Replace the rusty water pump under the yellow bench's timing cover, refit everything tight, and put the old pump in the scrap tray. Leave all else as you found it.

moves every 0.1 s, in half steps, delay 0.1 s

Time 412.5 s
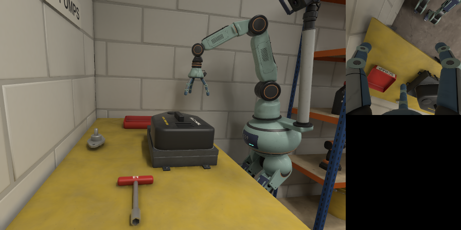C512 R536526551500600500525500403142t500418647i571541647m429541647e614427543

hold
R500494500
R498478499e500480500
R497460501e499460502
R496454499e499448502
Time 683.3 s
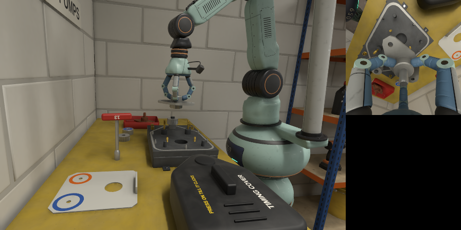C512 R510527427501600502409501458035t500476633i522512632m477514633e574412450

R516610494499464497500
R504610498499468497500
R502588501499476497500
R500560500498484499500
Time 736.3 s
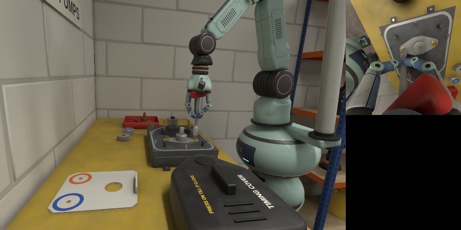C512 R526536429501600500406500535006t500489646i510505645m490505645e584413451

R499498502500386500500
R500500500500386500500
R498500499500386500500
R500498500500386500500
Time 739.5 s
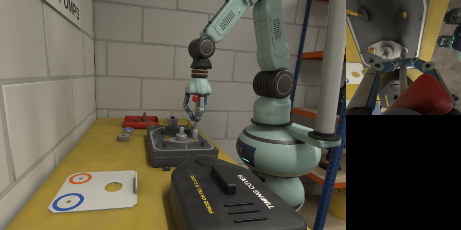C512 R525539429500600500590500457006t500489645i510505645m490505645e581414451

R500500500500604500500
R500500500500606500500
R500500500500608500500
R500500500500610500500
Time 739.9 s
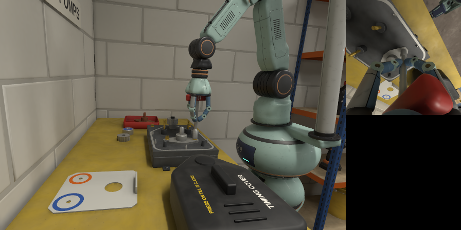C512 R525539429500600500532500405006t500489645i510505645m490505645e581414450

R500500500500610500500
R500500500500610500500
R500502500500608500500
R500504500499608502500t499516491i480489486m520487484
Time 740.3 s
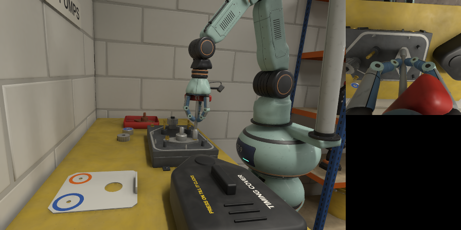C512 R525539429501600501451501413006t500489645i510505645m490505645e581414450

R500504500499608502500
R500504500500610500500
R500506500500610500500
R500506500500608500500
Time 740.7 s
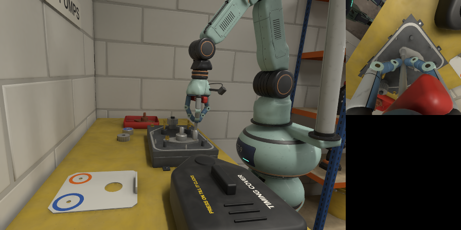C512 R525540429501600500403501476006t500489646i510505645m490505645e581414450

R500506500500610500500
R500506500500608500500
R500506500500610500500
R500506500500608500500
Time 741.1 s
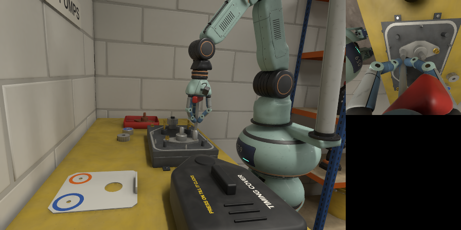C512 R525540429501600500417501556006t500489646i510505645m490505645e580414450

R500506500502608501500
R500506500502602501500
R500506500500562500500
R500506500500522500500
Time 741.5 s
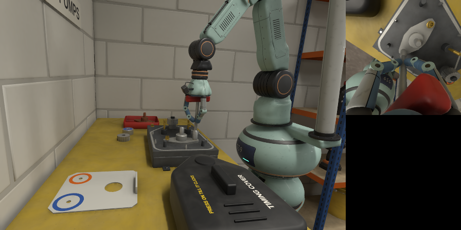C512 R525540429501600500470500595006t500489646i510504645m490505645e580414450

hold
hold
R500502500502482501500
R500496500502466501500
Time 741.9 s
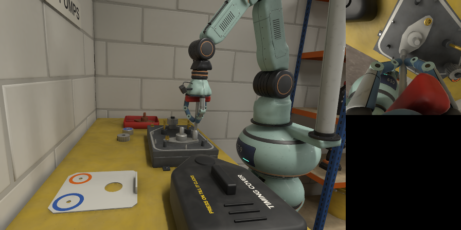C512 R525540429501600500467500594006t500489646i510505645m490505645e580414450

R500488500500476500500
R500482500500492500500
R502482501
R500484500
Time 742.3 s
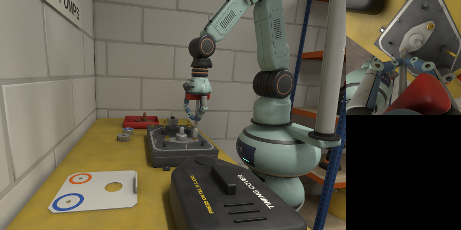C512 R525537429500600500457500590006t500489646i510505645m490505645e583413451

R500490500
R500496500
hold
hold
R500476500500464500500
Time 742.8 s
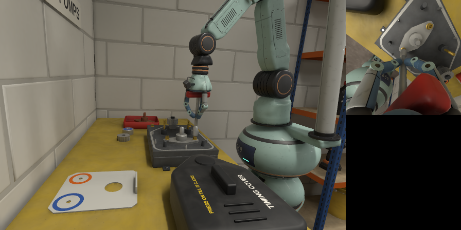C512 R525536429500600500457500590006t500489646i510505645m490505645e584413451

R500452500500428500500
R500438500500408500500
R498436499500396500500
R489442498500392500500
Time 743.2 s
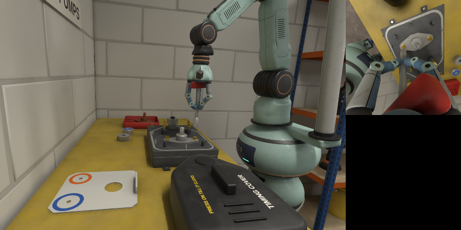C512 R525524429500600500410500544006t500489646i510505645m490505645e591411454

R476452496501392498500
R461468493501392498500
R451482490500394500500i480491486m520487485
R439492490500392500500m520491486
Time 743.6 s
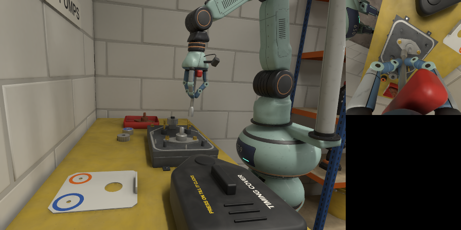C512 R517516427500600500406500465005t500490645i510506645m489499644e589412453

R433498488500390500500i479489485m521495487
R433504488500390500500i480486485m521497488
R442510489500392500500
R455524491500390500500t499514492m522498488
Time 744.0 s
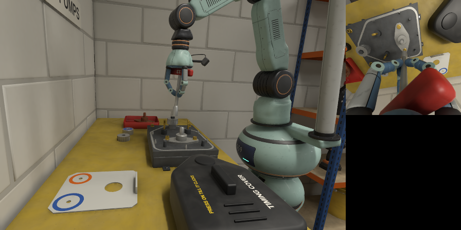C512 R505517425501600500453501412005t500491645i509507645m489499643e579415450

R467536495499390502500t499514492i481485485m523499488
R482548498499392502500
R493560500499392502500t499514492i480485484m523500488
R498560499501404503500
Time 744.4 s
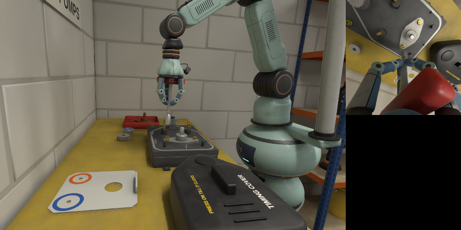C512 R499528424501600500543500410005t500491645i510507646m489500644e568419447

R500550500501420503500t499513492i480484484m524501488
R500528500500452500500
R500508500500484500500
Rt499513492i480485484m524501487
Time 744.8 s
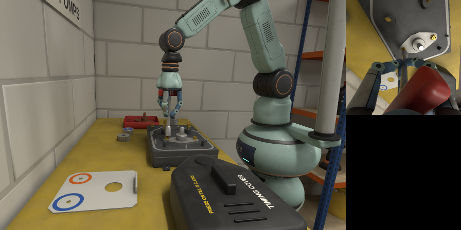C512 R498535424501600501574500433005t500491645i511506646m490501644e565421446

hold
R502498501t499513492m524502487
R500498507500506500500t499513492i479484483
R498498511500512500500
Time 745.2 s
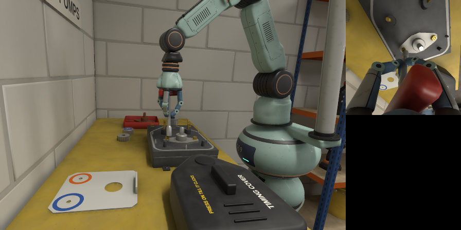C512 R498535424500600501573500431005t500491645i512505646m490502644e565421446

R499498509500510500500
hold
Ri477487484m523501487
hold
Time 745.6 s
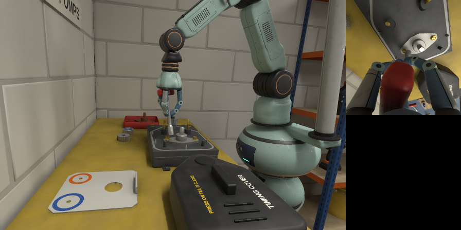C512 R498535426500600500569500428005t500491645i513503645m491503644e565421446

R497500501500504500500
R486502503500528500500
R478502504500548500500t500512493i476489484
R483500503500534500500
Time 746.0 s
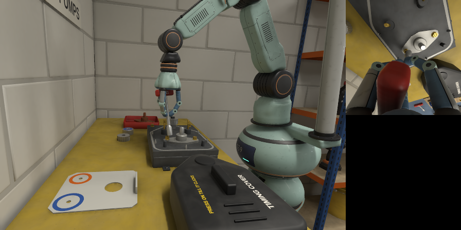C512 R496536426500600500554500416005t500491645i513504645m491504644e563422446

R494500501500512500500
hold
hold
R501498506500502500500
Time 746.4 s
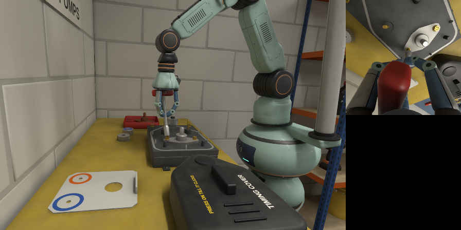C512 R495536426501600500550500413005t500491645i513504645m491504644e562422446

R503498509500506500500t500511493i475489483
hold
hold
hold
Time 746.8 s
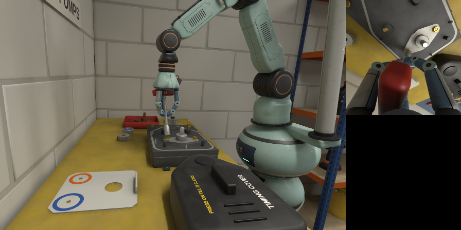C512 R495536427501600500547500412005t500491645i513504645m491504644e563422447

R502502501
R503506502500498500500
R502508501t500510494i475490483
R500508500
R500508500
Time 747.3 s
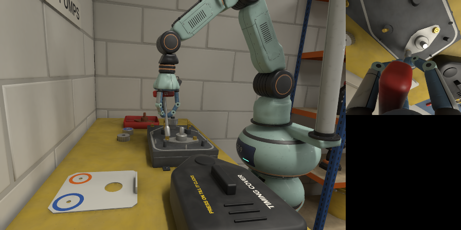C512 R496537428501600500548500412005t500491645i512504645m491504644e562422446

R500506500i474490483m523500488
hold
hold
R506502495502548501500
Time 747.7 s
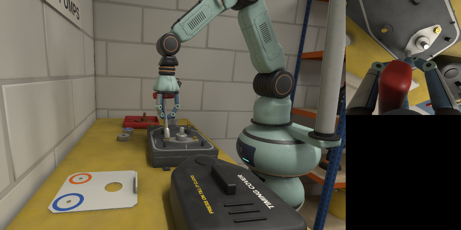C512 R496538428501600500548500412005t500491645i512504645m491504644e562423446

R510502490502594501500i474491482
R511502488500608500500
R511500488497614501500t501510494
R508500488499612502500t501510494
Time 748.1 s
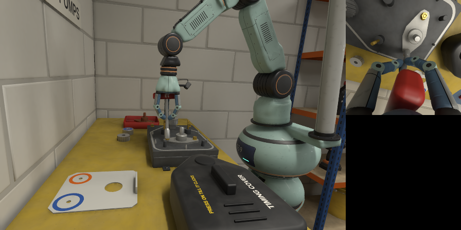C512 R498539426501600501484501401005t500491645i512505645m490503644e563422446

R508500488499612502500
R504500491499612502500
R501498496497614501500t501509495i475487482
R498498496496612502500
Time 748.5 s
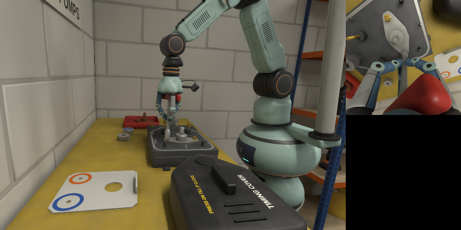C512 R500539425501600502415502447005t500491645i510507645m490502644e563422445

R497498498498612503500
R497498498499612502500
R497500498499612502500
R496500499501610503500
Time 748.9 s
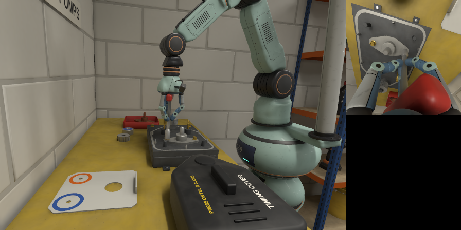C512 R500539424502600501404501529005t500491645i511506645m490502644e563422445

R494498501501612503500
R496498502501612503500
R496498502501612503500
R498498503501612503500
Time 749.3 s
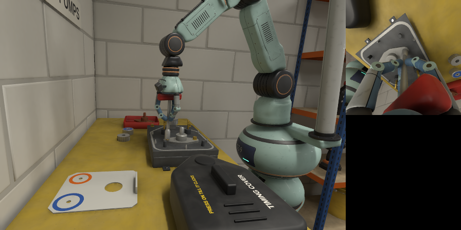C512 R499539424501600500459501591005t500491645i511506645m490501644e563422445

R498498503503612502500
R498498503503612502500
R499498504502612501500
R500498507503612499500
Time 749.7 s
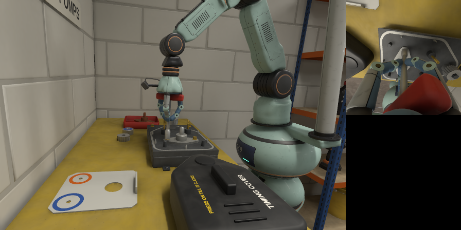C512 R499539423500600499541501591005t500491645i511506645m490501644e563422445

R501498506503602499500
R502492504503546499500t501511494i476487482m524504488
R502486504503490499500
R502482504504474498500
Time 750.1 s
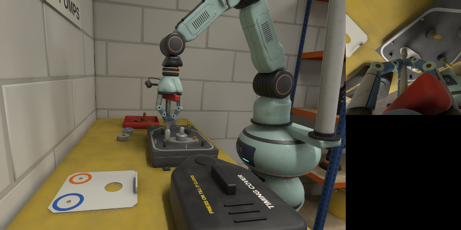C512 R499538424499600499582501557005t500491645i510506645m489501644e564422446

R502484501504472498500
R500490486503442499500
R500496468501404498500
R508500474501388498500t501509495i475488482
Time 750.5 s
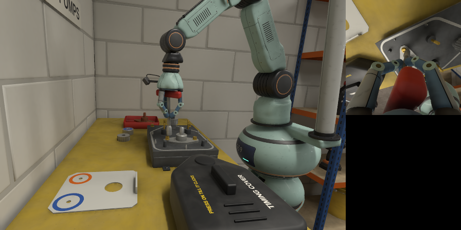C512 R499536423500600500562500578005t500492645i512505645m490503644e565421445

R515498493500386500500t501509495
R518498505500386500500t501509495
R518498510500386500500t501509495i474489482m523500488
R513498513498388499500t501509495
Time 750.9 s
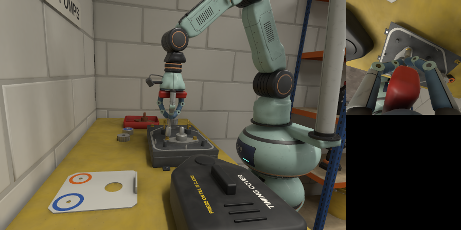C512 R502536420500600501471499596005t500491645i512505645m490504644e567420445

R510498517498388499500t501509495
R508498517500386500500t501509495
R504500519500386500500t501509495
R499500519501386498500t501509495
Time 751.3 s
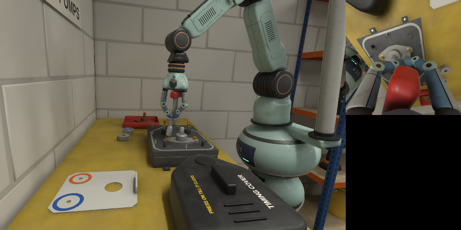C512 R504536424500600500409500540005t500491645i512505645m490504645e568419447

R495500518501386498500t501509495i474490482
R490498518500386500500t501509495m523500487
R487498515500386500500t501509495
R485500511500386500500t501509495
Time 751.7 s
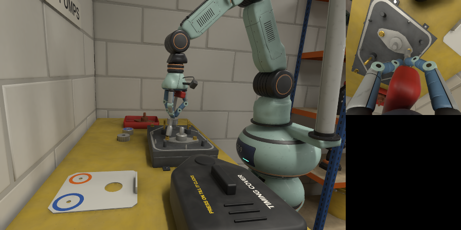C512 R502536428500600500410500456005t500491645i512505645m490504645e567419448

R484500509500388500500t501509495
R482498505500384500500t501509495
R481498499502384501500t501508495
R482500495502386501500t501508495
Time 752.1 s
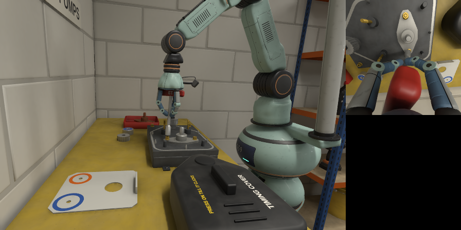C512 R499536429501600500475500403005t500491645i512505645m490504645e565421447

R484500491500388500500t501508495i473490481
R485498490500386500500t501508495
R487498487500386500500t501508495
R491498484500386500500t501508496
